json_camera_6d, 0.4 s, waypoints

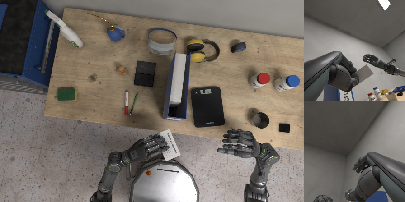R 286 184 827, -100 -6 8, -4 -46 -89, 67, tips 18 12 148, 25 96 149, 5 97 149, -15 98 145, -33 99 130. L 58 207 936, 91 -27 31, -22 33 92, 0, tips 18 -47 147, 24 -63 149, 5 -63 148, -15 -65 144, -33 -62 130. Camera 1170, 1 -12 -99
{"right": {"position": [0.286, 0.184, 0.827], "rotation": [-0.087, 0.886, -0.456, -0.040, -0.461, -0.887], "gripper": 0.067, "thumb": [0.018, 0.012, 0.148], "index": [0.025, 0.096, 0.149], "middle": [0.005, 0.097, 0.149], "ring": [-0.015, 0.098, 0.145], "little": [-0.033, 0.099, 0.130]}, "left": {"position": [0.058, 0.207, 0.936], "rotation": [0.347, 0.906, -0.243, -0.216, 0.329, 0.919], "gripper": 0.000, "thumb": [0.018, -0.047, 0.147], "index": [0.024, -0.063, 0.149], "middle": [0.005, -0.063, 0.148], "ring": [-0.015, -0.065, 0.144], "little": [-0.033, -0.062, 0.130]}}

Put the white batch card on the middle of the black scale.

{"right": {"position": [0.266, 0.235, 0.897], "rotation": [-0.047, 0.984, -0.170, 0.000, -0.170, -0.985], "gripper": 0.055, "thumb": [0.018, 0.018, 0.148], "index": [0.025, 0.089, 0.149], "middle": [0.005, 0.090, 0.149], "ring": [-0.015, 0.090, 0.145], "little": [-0.033, 0.092, 0.130]}, "left": {"position": [0.129, 0.229, 0.910], "rotation": [0.060, 0.986, -0.157, -0.092, 0.162, 0.983], "gripper": 0.000, "thumb": [0.019, -0.052, 0.145], "index": [0.024, -0.058, 0.147], "middle": [0.005, -0.062, 0.147], "ring": [-0.014, -0.064, 0.144], "little": [-0.033, -0.062, 0.130]}}
